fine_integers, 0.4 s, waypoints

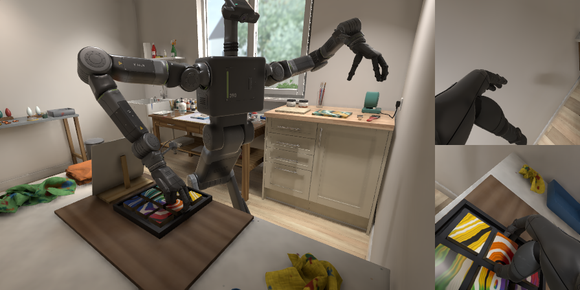R 251 -381 43, -2 3 -100, 91 42 0, 52, tips 15 14 125, 24 80 125, 6 80 125, -10 43 56, -22 42 51. L 361 397 431, 1 0 -100, -100 0 -1, 96, tips 15 12 123, 21 -106 124, 4 -106 125, -13 -107 122, -28 -104 102. Base. Camera 898 -576 470, -83 46 -31, 49 87 -2
25146,-38082,4326,-16827,-26200,-196,5156,1516,1353,12459,2369,8006,12544,617,8013,12523,-983,4280,5553,-2194,4155,5080,36150,39729,43085,-22183,22179,-85,9600,1502,1199,12308,2112,-10566,12423,398,-10620,12530,-1256,-10690,12154,-2814,-10440,10221,0,0,0

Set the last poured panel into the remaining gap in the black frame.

25143,-38130,4234,-16834,-26291,-257,5521,1506,1126,12473,2375,8271,12572,619,8245,12544,-992,4301,5521,-2163,4153,5083,36103,39678,43112,-22235,22214,2,9600,1501,1196,12309,2112,-10564,12424,398,-10617,12530,-1257,-10691,12154,-2815,-10438,10221,0,5,6
